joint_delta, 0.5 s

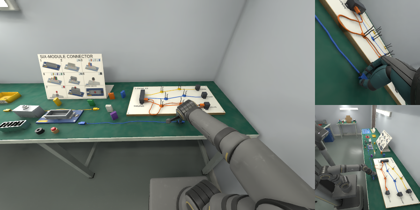R joints -25 -22 -14 131 -31 38 28, 407 17 13, 0 -15 -99, 100 -2 1, 11, tips 13 24 104, 17 48 105, 3 47 105. Torso joints 275. Base. Camera 23 156 475, 75 -2 -66, -3 -100 0

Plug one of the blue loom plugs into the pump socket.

R504489560409457646483489t501514496i500491497m501495498 B500500500
